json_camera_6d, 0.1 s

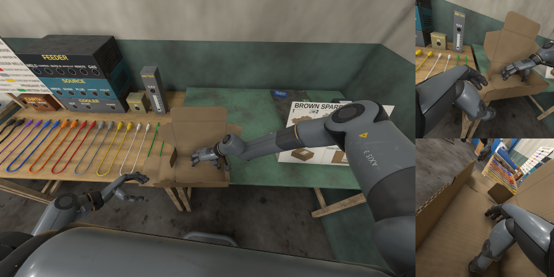R -6 132 742, 1 60 80, -98 -16 13, 96, tips 16 -15 119, 30 111 120, 6 115 118, -19 114 117. L -259 199 594, 78 36 50, 2 80 -60, 56, tips 17 -11 124, 27 -83 125, 6 -83 124, -16 -83 121. Base. Camera 1462, 0 -61 -79
{"right": {"position": [-0.006, 0.132, 0.742], "rotation": [-0.210, 0.785, -0.583, -0.978, -0.162, 0.134], "gripper": 0.096, "thumb": [0.016, -0.015, 0.119], "index": [0.030, 0.111, 0.120], "middle": [0.006, 0.115, 0.118], "ring": [-0.019, 0.114, 0.117]}, "left": {"position": [-0.259, 0.199, 0.594], "rotation": [0.622, -0.480, -0.619, 0.017, 0.799, -0.602], "gripper": 0.056, "thumb": [0.017, -0.011, 0.124], "index": [0.027, -0.083, 0.125], "middle": [0.006, -0.083, 0.124], "ring": [-0.016, -0.083, 0.121]}, "base": [0.000, 0.000, 0.000]}

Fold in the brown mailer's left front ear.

{"right": {"position": [-0.004, 0.142, 0.753], "rotation": [-0.211, 0.780, -0.590, -0.977, -0.146, 0.156], "gripper": 0.096, "thumb": [0.017, -0.006, 0.122], "index": [0.030, 0.106, 0.122], "middle": [0.006, 0.115, 0.119], "ring": [-0.018, 0.114, 0.117]}, "left": {"position": [-0.250, 0.234, 0.589], "rotation": [0.596, -0.490, -0.636, 0.008, 0.796, -0.606], "gripper": 0.057, "thumb": [0.017, -0.011, 0.124], "index": [0.027, -0.084, 0.125], "middle": [0.006, -0.084, 0.124], "ring": [-0.016, -0.083, 0.121]}, "base": [0.000, 0.000, 0.000]}
